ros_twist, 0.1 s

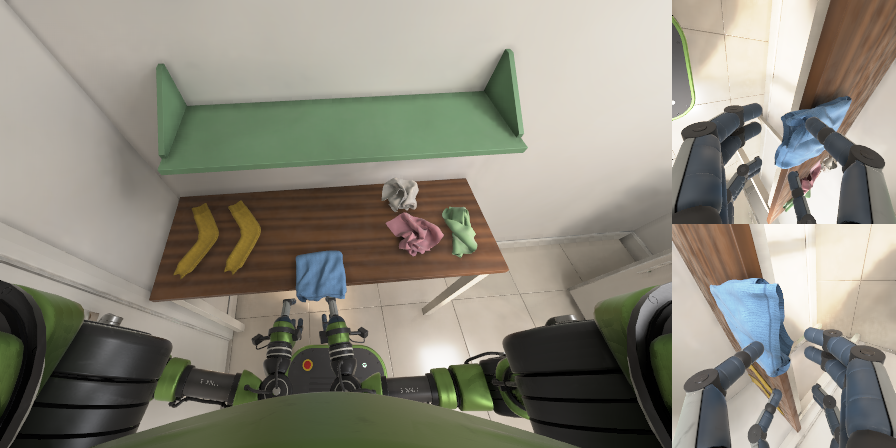R 278 24 826, 71 23 -66, -68 3 -73, 44, tips 0 -31 145, 12 30 146, -12 30 147. L 267 126 825, 65 -8 -75, 76 15 64, 48, tips 0 33 146, 12 -32 147, -12 -32 147. Base. Camera 99 1 1611, 52 0 -85, 0 -100 0

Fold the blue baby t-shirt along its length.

right_twist: {linear: {x: 0.054, y: 0.068, z: -0.008}, angular: {x: 0.05, y: 0.10, z: 0.06}}
right_gripper: {position: 0.044}
right_thumb: {thumb_x: 0.000, thumb_y: 0.000, thumb_z: 0.000}
right_index: {index_x: 0.000, index_y: 0.000, index_z: 0.000}
right_middle: {middle_x: 0.000, middle_y: 0.000, middle_z: 0.000}
left_twist: {linear: {x: 0.008, y: 0.015, z: -0.003}, angular: {x: -0.10, y: 0.09, z: -0.01}}
left_gripper: {position: 0.048}
left_thumb: {thumb_x: 0.000, thumb_y: 0.000, thumb_z: 0.000}
left_index: {index_x: 0.000, index_y: 0.000, index_z: 0.000}
left_middle: {middle_x: 0.000, middle_y: 0.000, middle_z: 0.000}
cmd_vel: {linear: {x: 0.000, y: 0.000}, angular: {z: 0.00}}
